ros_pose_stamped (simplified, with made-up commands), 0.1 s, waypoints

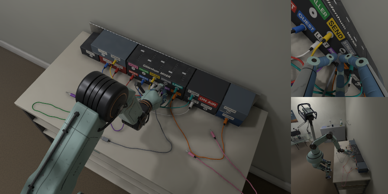R 650 -40 85, 92 -3 -39, 14 -91 40, 8, tips 0 -14 147, 6 4 144, -11 9 146. Base. Camera 64 -262 1046, 46 24 -86, 48 -88 2
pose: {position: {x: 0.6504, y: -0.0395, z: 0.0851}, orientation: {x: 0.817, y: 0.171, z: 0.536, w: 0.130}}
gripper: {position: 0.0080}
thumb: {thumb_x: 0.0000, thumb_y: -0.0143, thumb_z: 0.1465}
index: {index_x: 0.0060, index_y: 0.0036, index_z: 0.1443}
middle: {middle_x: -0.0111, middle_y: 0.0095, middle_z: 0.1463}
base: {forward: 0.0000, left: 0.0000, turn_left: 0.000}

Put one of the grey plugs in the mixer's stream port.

pose: {position: {x: 0.6569, y: -0.0408, z: 0.0849}, orientation: {x: 0.813, y: 0.177, z: 0.539, w: 0.133}}
gripper: {position: 0.0000}
thumb: {thumb_x: 0.0000, thumb_y: 0.0022, thumb_z: 0.1377}
index: {index_x: -0.0092, index_y: -0.0056, index_z: 0.1335}
middle: {middle_x: 0.0076, middle_y: -0.0042, middle_z: 0.1334}
base: {forward: 0.0000, left: -0.0005, turn_left: 0.000}
